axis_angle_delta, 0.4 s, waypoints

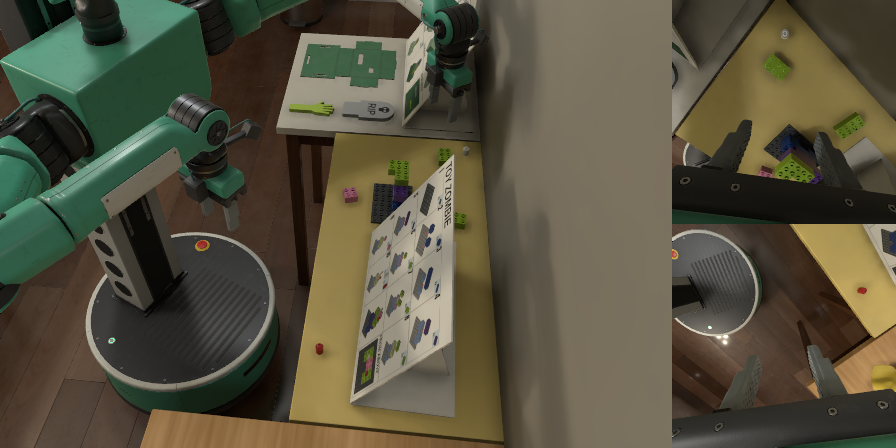R 409 -144 280, 0 1 -100, 99 -11 0, 51. L 588 430 203, 1 -1 -100, 84 -55 1, 68. Camera 946 -643 1061, -34 56 -75, 86 51 0

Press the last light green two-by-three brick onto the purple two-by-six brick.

right position: 0.0 0.0 0.0; rotation: 0.41 0.13 0.90 0.1
left position: 0.1 0.7 -2.2; rotation: -0.01 0.01 -1.00 4.7
